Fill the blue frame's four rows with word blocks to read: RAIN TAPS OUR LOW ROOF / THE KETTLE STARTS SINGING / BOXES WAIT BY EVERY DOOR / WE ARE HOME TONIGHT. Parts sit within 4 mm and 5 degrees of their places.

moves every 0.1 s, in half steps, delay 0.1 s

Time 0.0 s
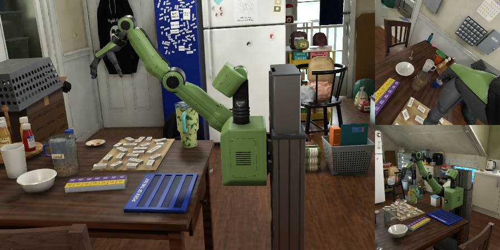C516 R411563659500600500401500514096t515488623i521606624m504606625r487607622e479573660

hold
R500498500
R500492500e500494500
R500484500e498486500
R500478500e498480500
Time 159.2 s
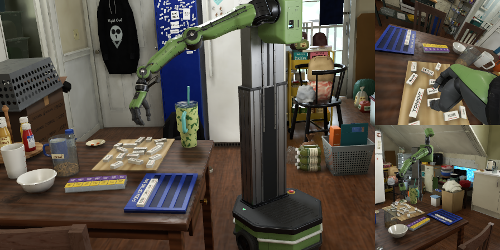C516 R440626701523597505440519423030t515524625i524569625m506569626r490541566e501539738

B430494589
B431494588
B431494589
B432493589
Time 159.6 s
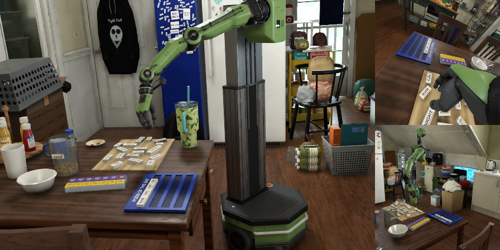C516 R450626683521597511462519410030t515524625i524569625m506569626r490541566e499539735

B433493588
B434494586
B435494582
B437494581
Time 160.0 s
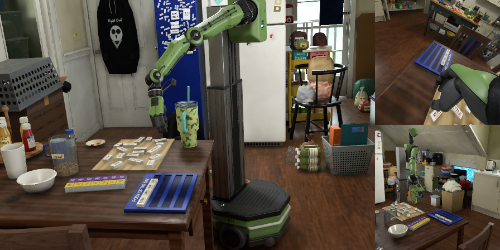C516 R466626667517597516486519403030t515524625i524569625m506569626r490541566e500539730

B439494579
B440495575
B442495571
B445496568
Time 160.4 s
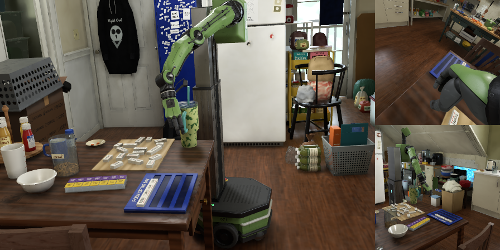C516 R483626657513597520510519402030t515524625i524569625m506569626r490541566e501539727

R499500502 B447496565
B449496561
B452497559
R500500500 B455497554
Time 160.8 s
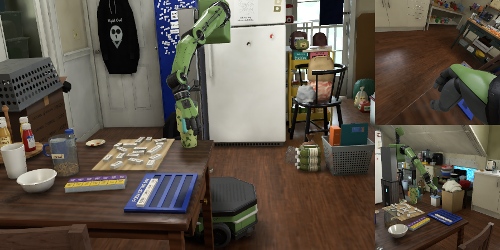C516 R499626653509597522530519406030t515524625i524569625m506569626r490541566e502539724

B458498550
B461498546
B464498542
R500500500 B467499538
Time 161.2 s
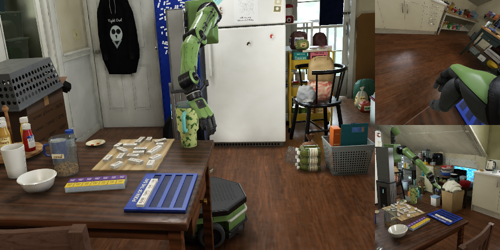C516 R512626651505597523545519413030t515524625i524569625m506569626r490541566e504539722

B471499533
B474499529
R500498500 B478499526
B481500521
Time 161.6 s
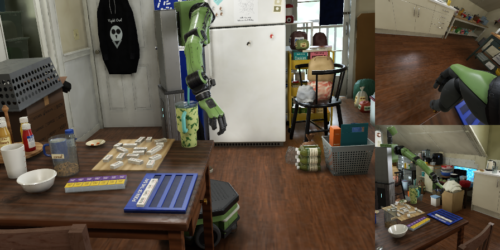C516 R522626651502597524555519419030t515524625i524569625m506569626r490541566e505539720

B485500517
R498500501 B488500514
B492500510
B495500507
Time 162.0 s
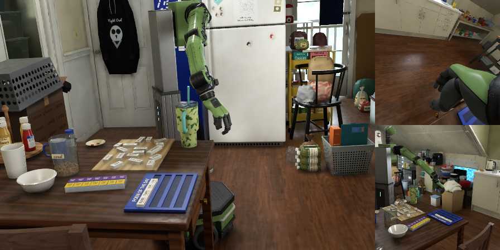C516 R524626651501597524559519421030t515524625i524569625m506569626r490541566e505539720

hold
hold
hold
B498500499
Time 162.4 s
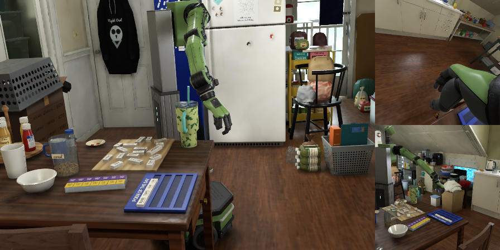C516 R525626651501597524560519422030t515524625i524569625m506569626r490541566e504539720

B490500494
B479500487
B466501478
R488500498 B455502469
